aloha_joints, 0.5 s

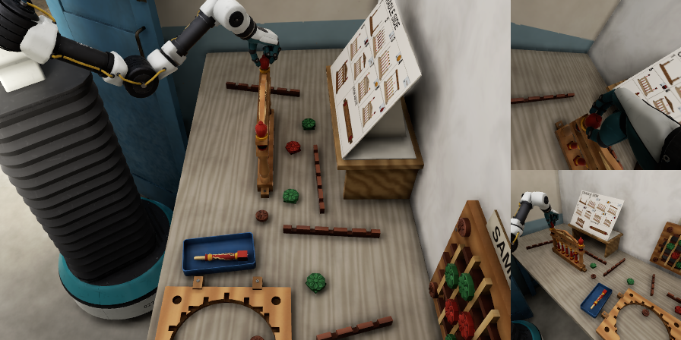R joints 41 4 79 5 -84 -1, 631 -262 244, 0 1 -100, 100 0 0, 24, tips 15 27 124, 24 66 125, 6 67 125, -10 40 61, -21 40 55. Torso joints 448. Base. Camera 42 -1302 1024, 31 61 -73, 86 -51 -6
[0.721, 0.078, 1.386, 0.080, -1.460, -0.012, 0.25, 0.015, 0.027, 0.124, 0.024, 0.066, 0.125, 0.006, 0.067, 0.125, -0.010, 0.040, 0.061, -0.021, 0.040, 0.055, 0.448, 0.000, 0.000, 0.000]

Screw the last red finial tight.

[0.818, -0.100, 1.094, -0.611, -1.540, 0.934, 0.10, 0.015, 0.034, 0.123, 0.023, 0.061, 0.124, 0.006, 0.063, 0.124, -0.010, 0.041, 0.058, -0.021, 0.041, 0.052, 0.448, 0.000, 0.000, 0.000]
